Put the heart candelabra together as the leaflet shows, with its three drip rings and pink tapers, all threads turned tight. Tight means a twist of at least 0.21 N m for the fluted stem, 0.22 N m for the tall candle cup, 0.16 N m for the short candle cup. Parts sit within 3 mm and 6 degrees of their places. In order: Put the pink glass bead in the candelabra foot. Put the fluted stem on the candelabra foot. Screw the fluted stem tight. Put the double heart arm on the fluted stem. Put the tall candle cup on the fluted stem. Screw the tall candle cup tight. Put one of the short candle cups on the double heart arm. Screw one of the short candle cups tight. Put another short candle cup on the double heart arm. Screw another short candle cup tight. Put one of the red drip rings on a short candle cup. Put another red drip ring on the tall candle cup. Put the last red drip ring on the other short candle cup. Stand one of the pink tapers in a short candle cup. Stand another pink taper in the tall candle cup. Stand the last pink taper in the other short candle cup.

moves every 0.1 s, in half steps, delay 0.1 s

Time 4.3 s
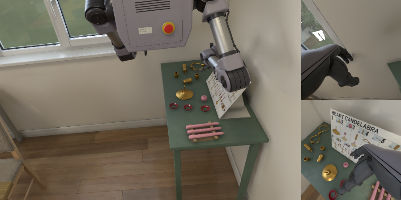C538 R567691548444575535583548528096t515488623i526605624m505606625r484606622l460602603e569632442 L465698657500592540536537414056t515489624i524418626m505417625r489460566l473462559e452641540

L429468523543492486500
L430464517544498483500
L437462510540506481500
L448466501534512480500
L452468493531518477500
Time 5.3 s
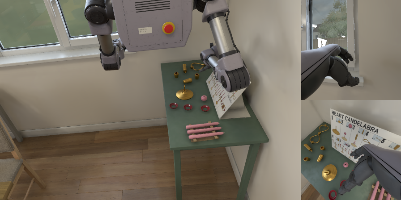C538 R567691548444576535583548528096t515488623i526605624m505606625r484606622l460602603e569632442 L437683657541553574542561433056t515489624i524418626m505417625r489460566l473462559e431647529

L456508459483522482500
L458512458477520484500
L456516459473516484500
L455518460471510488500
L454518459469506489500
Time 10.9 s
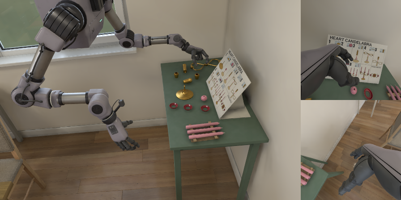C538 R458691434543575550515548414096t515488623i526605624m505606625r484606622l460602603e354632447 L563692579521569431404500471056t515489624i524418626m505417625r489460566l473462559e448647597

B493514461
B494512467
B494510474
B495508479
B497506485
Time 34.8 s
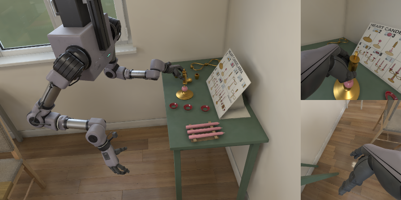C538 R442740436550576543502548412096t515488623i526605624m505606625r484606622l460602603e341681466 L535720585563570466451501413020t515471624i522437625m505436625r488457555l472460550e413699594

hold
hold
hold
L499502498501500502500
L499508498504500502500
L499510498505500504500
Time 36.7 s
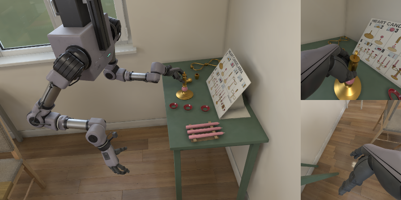C538 R442740436550576543502548412096t515488623i526605624m505606625r484606622l460602603e341681466 L535726584561573468452502412020t516471624i522436625m505436625r488457555l472460550e413700591

Li500499500
Lt500500499m500499500
Lt500502500i500498500m500498500
Lt500506500i501494500m500493500r500501503l500501502
Lt500509501i501491500m500491500r500502506l500501504
Lt500507500i501494500m500494500r500503506l500501505
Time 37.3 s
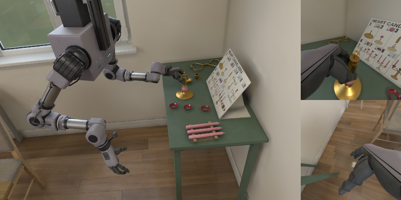C538 R442740436550576543502548412096t515488623i526605624m505606625r484606622l460602603e341681466 L535726584561573468452502412032t515476624i523430626m505430625r488458557l472460552e413700591

Lt500503500r500501506l500501505
Lr500500505l500501504
Ll500501503
Ll500501502
L500498500r500500501
hold
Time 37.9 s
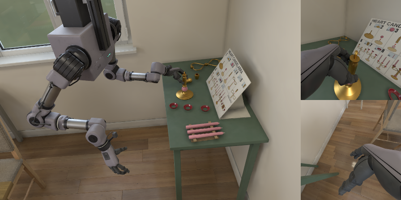C538 R442740436550576543502548412096t515488623i526605624m505606625r484606622l460602603e341681466 L535726584561573468452502412041t515481624i523426626m505425625r489460565l473462559e413700591

L498498501
L493488504
L486476507501500502500
L477460513
L471446517502500503500
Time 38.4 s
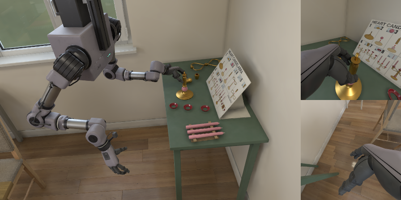C538 R442740436550576543502548413096t515488623i526605624m505606625r484606622l460602603e341681466 L533723585561573468452502412041t515481624i523426626m505425625r489460566l473462559e412699592

L474440519507502507500
L484444515512502511500
L493454507515502519500
L493462500514502524500
L490462499516500528500
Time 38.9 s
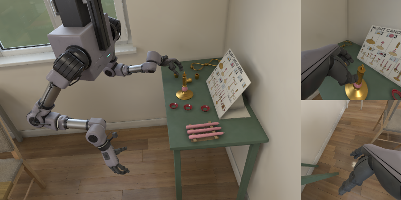C538 R442740436550575543502548413096t515488623i526605624m505606625r484606622l460602603e341681466 L527709589554580474451504413041t515481624i523426626m505425625r489460566l473462559e413698597

L488460503519496528500
L492462506519492528500
L496468505519492528500
L510482501517494529500
L523498492515494531500
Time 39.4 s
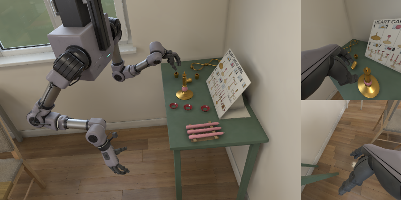C538 R442740436550576543502548412096t515488623i526605624m505606625r484606622l460602603e341681466 L524700591532594488453505412041t515481624i523426626m505425625r489460566l473462559e430702586

L542510480515498533500
L553518468510502534500
L548518468506502527500
L538514475506504520500
L522508486503502512500
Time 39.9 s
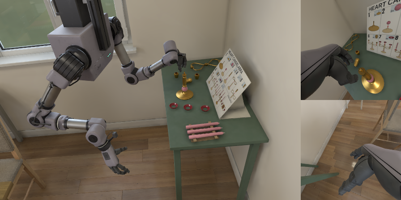C538 R443740436550576543502548412096t515488623i526605624m505606625r484606622l460602603e341681467 L533702586505600499453501412041t515481624i523426626m505425625r489460566l473462559e452700572

hold
hold
hold
L500514500t500499500i500502500m500502500
L500528500t500495500i500504500m500505500
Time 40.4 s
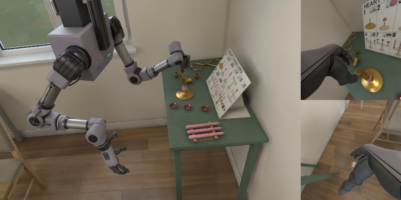C538 R442740436550576543502548412096t515488623i526605624m505606625r484606622l460602603e341681466 L535703584499600500452500412041t515481624i523426626m505425625r489460566l473462559e456699569

L497542499501502497500t500493499i500504499m500503499r500500499
L497550499t499500500i500501500m500501500r500501500
L497550499t500499500i500501500m500501500r500500501
L500542500t500493499i500504499m500504499r500500499l500500499
L501534502t500500501i500501500m500501500r500499500l500500501
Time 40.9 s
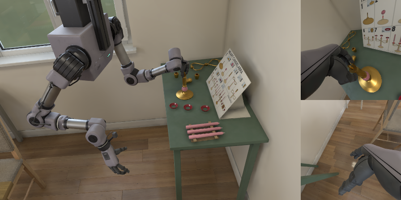C538 R442740436550576543502548412096t515488623i526605624m505606625r484606622l460602603e341681466 L535714584500600500451500413033t515477624i523429625m505429625r489460566l473462559e449701570

L498524501t500497500i500502500m500502500l500500501
L500512500t500503501i500498501m500499501r500500501
hold
Lt500502500
hold
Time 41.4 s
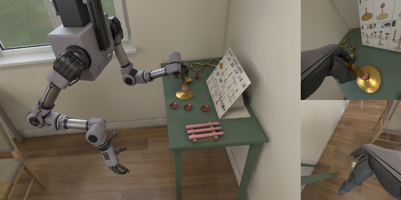C538 R442740436550576543502548412096t515488623i526605624m505606625r484606622l460602603e341681466 L535720584500600500451500413030t515475625i522431625m505431625r489460566l473462560e447701571

Lt500497500i500503500m500502500
L500500500500502500500t500495500i499506500m500505500
L500498500500504500500t500495500m500505500
L498498501500506500500t500495500i499506500m500505500
L498500501500508500500t500500499i500501500m500505500
L500500500500514500500t500498499i500503499m500501499
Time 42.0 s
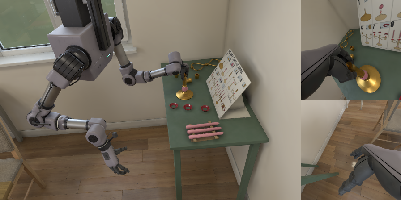C538 R442740436550576543502548412096t515488623i526605624m505606625r484606622l460602603e341681466 L535719584501600500449500414023t515472625i522435626m505435626r489460566l473462560e447701571

L500500500500520500500t500493498i500505498m500502498r500500499l500500499
L500500500500532500500t501490498i500506498m500503498r500500497l500500497
L500500500500548500500t500491498
L500500500500570500500r500500497l500500497
L500500500500588500500r500500497l500500498
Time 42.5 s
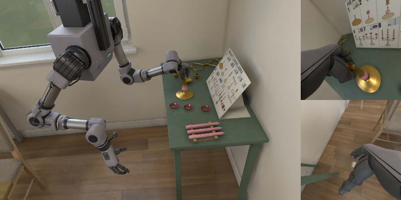C538 R442740436550576543502548412096t515488623i526605624m505606625r484606622l460602603e341681466 L535719584500600500429500430021t515472624i522436625m505437625r489460564l473462557e442702576

L500500500500596500500t501490498l500500498
L500500500498600501500t501489498i499506499m500504499r500500497l500500498
L500500500498600501500t501488497i499507498l500500498
L500500500497598499500r500499497l500499498
L500500500497598499500r500499497l500499498
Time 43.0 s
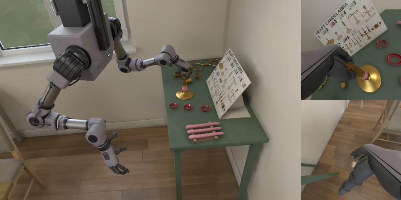C538 R442740436550575543502549413096t515488623i526605624m505606625r484606622l460602603e341681466 L535719584500600501400500510020t515471624i522436626m505437625r489460560l473462554e437696609

L500500500498598501500l500499498
L500500500497598502500
L500500500497598502500r500499499l500499499
L500500500498596501500
L500500500498598501500
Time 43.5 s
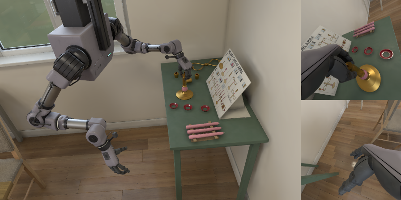C538 R443740436550575543502548413096t515488623i526605624m505606625r484606622l460602603e341681466 L535720584500600501446499584020t515471624i522436625m505437625r488458557l473461551e448677634

L500500500498600501500
L500498500499592503500
L500498500499558503500
hold
hold
